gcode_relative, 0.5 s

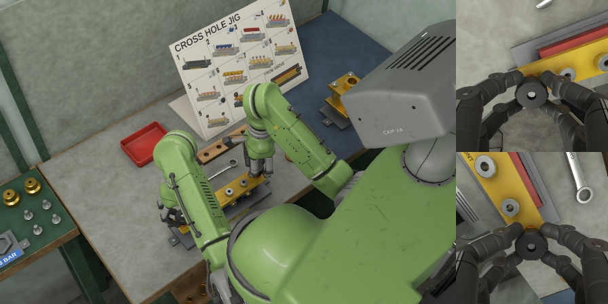R 465 -119 96, 0 0 -100, 89 -45 0, 18, tips 20 -16 146, 18 17 146, -18 17 146, -18 -19 146. L 465 117 96, 0 0 -100, -37 -93 0, 18, tips 19 16 146, 18 -17 146, -18 -18 147, -18 17 147. Base. Camera -117 445 1210, 47 -38 -79, -62 -79 1

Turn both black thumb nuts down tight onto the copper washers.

T1 G91 G1 X0.2 Y-0.6 Z0.3 A-0.1 B-0.1 C52.6 S32.8
T1 M100 (thumb) -0.5 -8.3 0.3
T1 M100 (index) 0.0 8.7 0.7
T1 M100 (middle) 0.0 7.3 0.4
T1 M100 (ring) 0.0 -7.0 0.5
T2 G91 G1 X0.5 Y0.4 Z0.0 A0.1 B-0.2 C53.4 S33.0
T2 M100 (thumb) 0.2 8.3 0.2
T2 M100 (index) 0.0 -8.9 0.1
T2 M100 (middle) 0.0 -7.9 0.5
T2 M100 (ring) 0.0 10.5 0.2
